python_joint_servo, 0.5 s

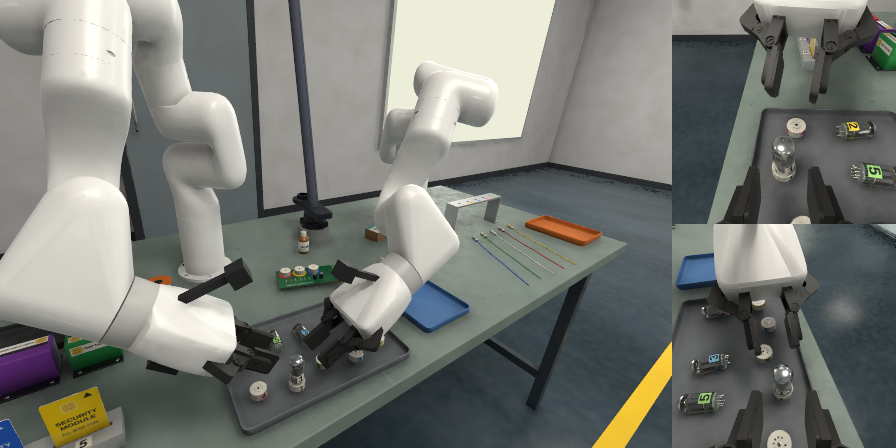R joints -40 17 18 131 55 64 -143, 486 -322 100, 13 81 -57, 99 -16 0, 32. L joints 31 43 17 98 104 30 -140, 490 -214 70, 6 -87 -48, -100 -7 0, 35. Camera 834 -407 433, -80 47 -38, 49 87 4
right.servo_j([-0.701, 0.296, 0.317, 2.281, 0.965, 1.124, -2.487])
right.gripper.move(0.032)
left.servo_j([0.541, 0.755, 0.301, 1.710, 1.807, 0.515, -2.441])
left.gripper.move(0.035)

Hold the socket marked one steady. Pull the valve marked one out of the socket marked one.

right.servo_j([-0.638, 0.353, 0.364, 2.295, 1.027, 1.030, -2.513])
left.servo_j([0.603, 0.911, 0.294, 1.546, 1.810, 0.483, -2.447])
left.gripper.move(0.000)
